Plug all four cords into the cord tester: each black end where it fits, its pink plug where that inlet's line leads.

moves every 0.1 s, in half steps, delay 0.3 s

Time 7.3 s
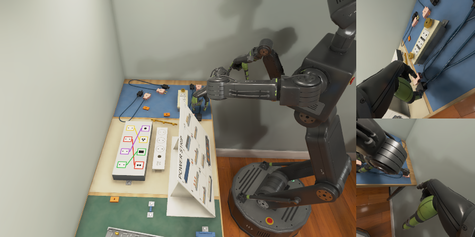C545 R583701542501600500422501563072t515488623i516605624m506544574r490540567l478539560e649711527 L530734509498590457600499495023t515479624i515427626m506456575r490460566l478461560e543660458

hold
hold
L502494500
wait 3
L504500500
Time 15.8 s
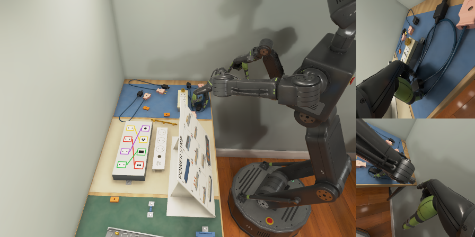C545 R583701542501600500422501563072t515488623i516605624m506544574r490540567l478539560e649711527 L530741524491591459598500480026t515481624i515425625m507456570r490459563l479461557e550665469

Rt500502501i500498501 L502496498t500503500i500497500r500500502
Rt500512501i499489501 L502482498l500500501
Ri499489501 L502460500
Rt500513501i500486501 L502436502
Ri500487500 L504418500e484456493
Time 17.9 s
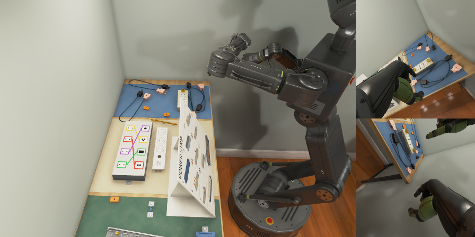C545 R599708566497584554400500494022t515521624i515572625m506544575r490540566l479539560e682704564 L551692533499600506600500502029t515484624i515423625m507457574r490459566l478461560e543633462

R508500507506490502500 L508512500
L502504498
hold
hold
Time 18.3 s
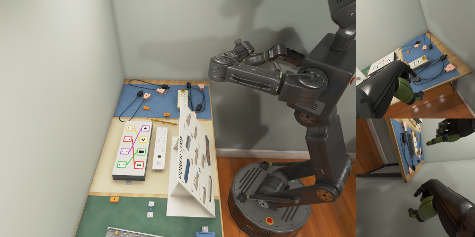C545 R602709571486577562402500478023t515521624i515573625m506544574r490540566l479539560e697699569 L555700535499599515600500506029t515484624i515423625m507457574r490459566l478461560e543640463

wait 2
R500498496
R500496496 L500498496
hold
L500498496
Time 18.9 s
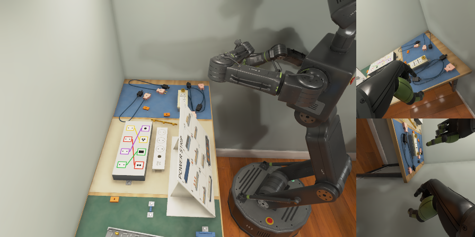C545 R602710572485577562403500477023t515521624i515573625m506544574r490540566l479539560e699698570 L555700535499599516600500506029t515484624i515423625m507457574r490459566l478461560e543640464

R502498496
hold
B501502498
B505512491
B511525481
R492498494502500500500 B515535474
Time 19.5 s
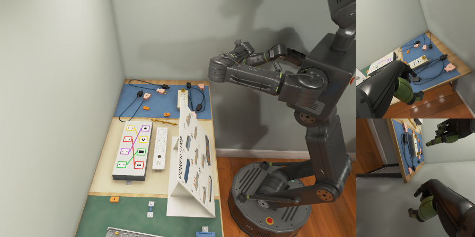C545 R602709571485577562403500477023t515521624i515573625m506544574r490540566l479539560e699698570 L555700535499599515600500506029t515484624i515423625m507457574r490459566l478461560e543640463

B515535475
B510525483
hold
hold
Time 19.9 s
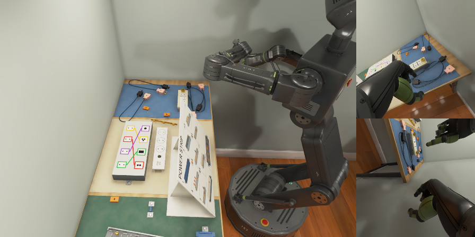C545 R599709570488577563402500482023t515521624i515573625m506544574r490540566l479539560e694699563 L550700535500599515600500501029t515484624i515423625m507457574r490459566l478461560e534640464

R520498507
hold
hold
hold
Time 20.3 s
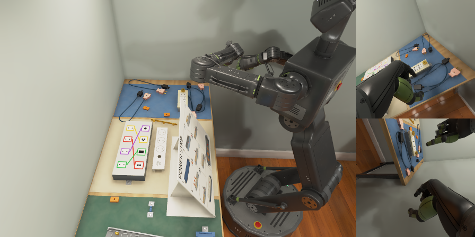C545 R595709567490576564401500485023t515521624i515573625m506544574r490540566l479539560e693698559 L544700534501599516600500498029t515484624i515423625m507457574r490459566l478461560e528640465

hold
hold
hold
hold
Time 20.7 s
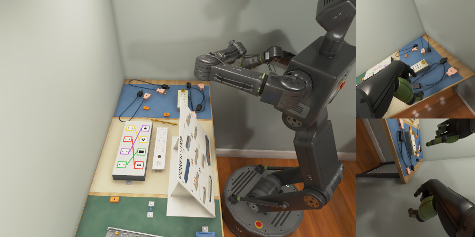C545 R596709568490577564401500485023t515521624i515573625m506544574r490540566l479539560e692698559 L545700535500599516600500498029t515484624i515423625m507457574r490459566l478461560e529640465

L497502514506498500500
L490510529512494499500
L487518545518492501500
L487522557522490501500
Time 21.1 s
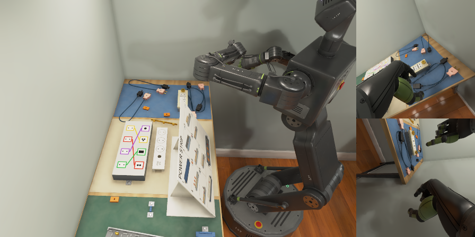C545 R596709568490577564401500485023t515521624i515573625m506544574r490540566l479539560e692698559 L546700535500599516600500498029t515484624i515423625m507457574r490459566l478461560e528640465

L484532569526488502500
L483542577530486502500e526538534
L483556577530488502500
L484564571528488504500
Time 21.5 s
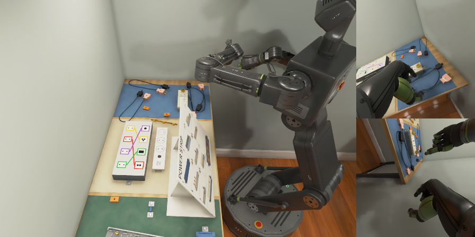C545 R596709568490577564401500485023t515521624i515573625m506544574r490540566l479539560e692698559 L543704545499596527600500503029t515484624i515423625m507457574r490459566l478461560e531645468

L488572559524490505500
L491574547520492503500
L494568530514494503500
L497560516510496501500e531554508
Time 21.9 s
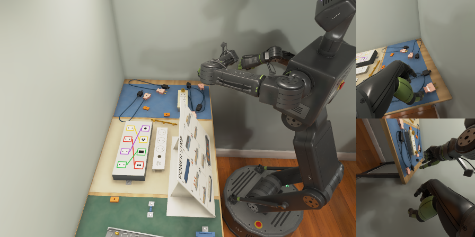C545 R596709568490577564401500485023t515521624i515573625m506544574r490540566l479539560e692698559 L539715562494589546599500513029t515484624i515423625m507457574r490459566l478461560e537655476

L498544504
L498528498
L500512498
hold
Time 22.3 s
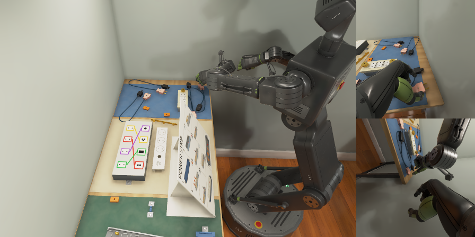C545 R596709568490577564401500485023t515521624i515573625m506544574r490540566l479539560e692698559 L537730571491583554598500517029t515484624i515423625m507457574r490459566l478461560e545667480

hold
hold
L498500498500500502500
L498504498
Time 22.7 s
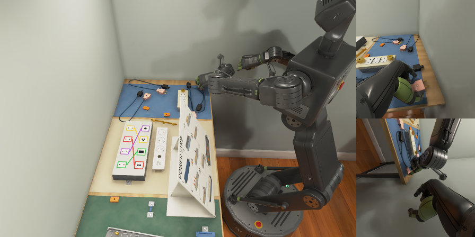C545 R596709568490577564401500485023t515521624i515573625m506544574r490540566l479539560e692698559 L537734571490583555598500518029t515484624i515423625m507457574r490459566l478461560e547670480

L498508498
L498508498
L498510498
L500510498
L500508496
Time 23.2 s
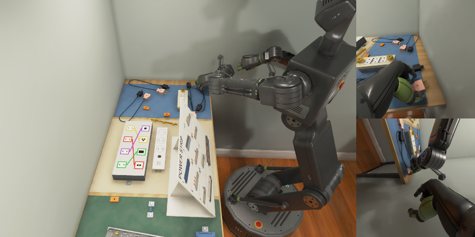C545 R596709568490577564401500485023t515521624i515573625m506544574r490540566l479539560e692698559 L537735571490583555598501518029t515484624i515423625m507457574r490459566l478461560e547671480

L500508496
L500510498
L502510498
L502508498
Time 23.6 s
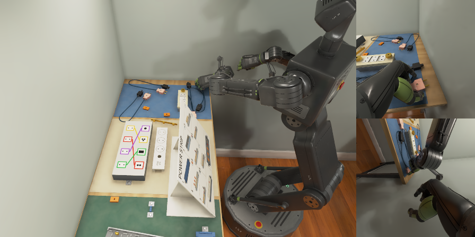C545 R596709568490577564401500485023t515521624i515573625m506544574r490540566l479539560e692698559 L537738571490583555598501518029t515484624i515423625m507457574r490459566l478461560e548672481

L500508498
L500508498
L500508496
L500498498
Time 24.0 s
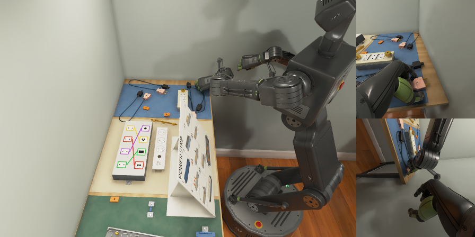C545 R596709568490577564401500485023t515521624i515573625m506544574r490540566l479539560e692698559 L537740571490583555598501518029t515484624i515423625m507457574r490459566l478461560e549673481

hold
hold
L500498496
hold
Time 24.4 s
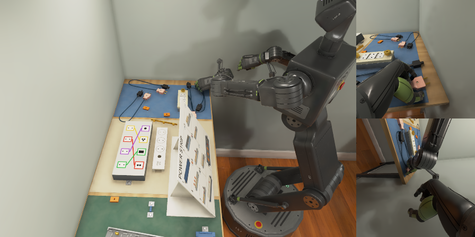C545 R596709568490576564401500485023t515521624i515573625m506544574r490540566l479539560e692698559 L537741571490583555598501517029t516484624i515423625m507457574r490459566l478461560e550674481

Lt499500501
Lt499495500i500505500
hold
Lt499495500i500505500
Lt499496500i500505500
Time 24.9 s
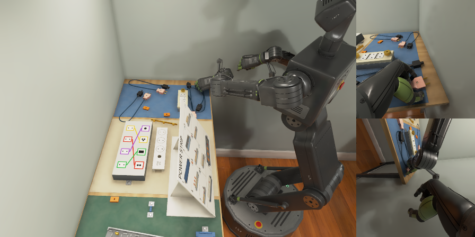C545 R596709568490577564401500485023t515521624i515573625m506544574r490540566l479539560e692698559 L536741571490583555598501518029t516484624i515423625m507457574r490459566l478461560e550674481

Lt499496500
Lt499495500i500505500
Lt499495500i500505500
Lt499495500i500505500
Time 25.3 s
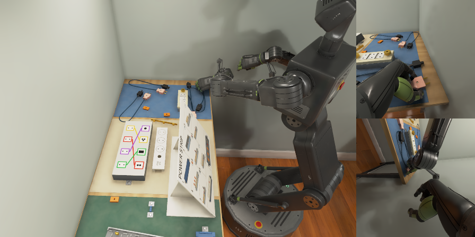C545 R596709568490577564401500485023t515521624i515573625m506544574r490540566l479539560e692698559 L537741571490583555598500518022t516480625i515429625m507457574r490459566l478461560e550674481

Lt500492498i501507498
Lt501476493i503522493m500500497r500500498l501500498
Lt503462485i506534484r500500497
Lt502467488i505530488m500500497l501499497
Lt501477493i504522492m500500497r500500497
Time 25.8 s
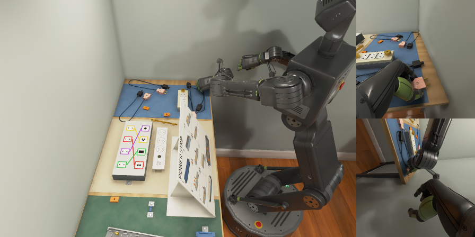C545 R596709568490577564401500485023t515521624i515573625m506544574r490540566l479539560e692698559 L536741571490583555598500518018t516478625i515433625m507457574r490459566l478461560e550674481

Lt500482495i502517494m500500497r500500497l501500498
Li502518494m500500497l500500498
Lm500500497r500500497l500500498
hold
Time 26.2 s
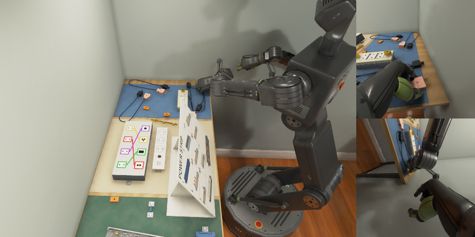C545 R596709568490577564401500485023t515521624i515573625m506544574r490540566l479539560e692698559 L536741571490583555598501518016t516476624i516433625m507457570r490459562l479460556e550674481

Lm500500497r500500497l500500498
hold
L502494498m500500497r500499498l500499498
L502476496
L501456490500504500500
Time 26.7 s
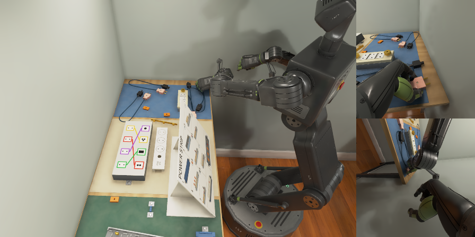C545 R596709568490577564401500485023t515521624i515573625m506544574r490540566l479539560e692698559 L536741571490583555598501518016t516476624i515433625m507456566r491460559l479460554e550674481

L505438478500510500500t502482495m500499499r499499499l500499499
L510428461500518500500e441458460
L518426435502534500500t502480495i503520494r499499499e421448429
L529434410502548498500t502476493i504524492m500499500r500499499e414448397
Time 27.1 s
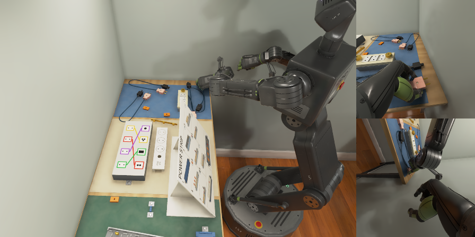C545 R596709568490577564401500485023t515521624i515573625m506544574r490540566l479539560e692698559 L537737571490583555599501516016t515476624i515433625m507456563r491459557l479459552e547672479

R492496496 L534452394500556498500t502472490i504528489e423456381
R480492497 L537468388500558500500t503468488i505531487e438462376
R456486499 L537484388500560498500t503464486i506534484e454468373
R430480500 L537494392500560498500t504461483i508538481e468470374
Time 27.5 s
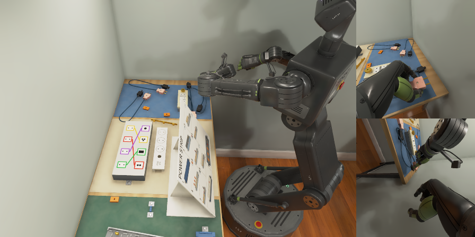C545 R596709568490577564401500485023t515521624i515573625m506544574r490540566l479539560e692698559 L541722558503583556600501494017t516476624i516433625m507455563r490458556l478458551e532662465

R402476502 L534502402500554498500e481474387
R386474503 L531504416500548498500e490478402
R378476503 L526506428500540498500e497482422
R378480503 L522506441500532500500e500484440
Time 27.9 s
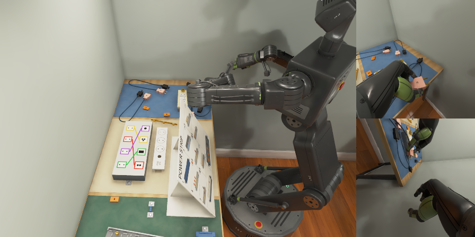C545 R587707568490577564401500485023t515521624i515573625m506544574r490540566l479539560e681700559 L550718535526583550588501453016t516475624i515433625m507455563r490457556l478458551e521655438

R378484501 L519504451500528500500t503465486i507536484e503486454
R378490503498500502500 L519504457500524498500t501472491i505529489m500500499r500499499l500500499e504486464
R378500503 L516506461500522498500t501480494i504521493m500499498
R380510505 L514506467500520500500t501483495i502519494m500500499
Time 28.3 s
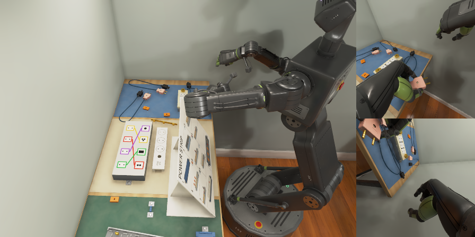C545 R561703569491576564401501485023t515521624i515573625m506544574r490540566l479539560e654698558 L555719519539583540571501429016t516475624i515433625m507455563r490457556l478458551e520651421

R388526503 L512504471500516500500
R402542504 L513502477500512500500
R430554502e453470479 L509500485500508500500
R458558503e474472496 L506500492500506500500
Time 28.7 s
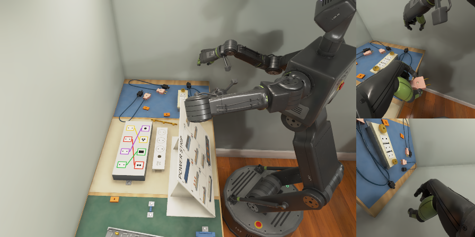C545 R534703570491577563401501485023t515521624i515573625m506544574r490540566l479539560e632690553 L559721510546583533558500419017t515475624i518433625m507454561r490457555l478458550e521649413

R482548505e490482507
R496534504e496488508
R504520502e500496506 L504498500
hold
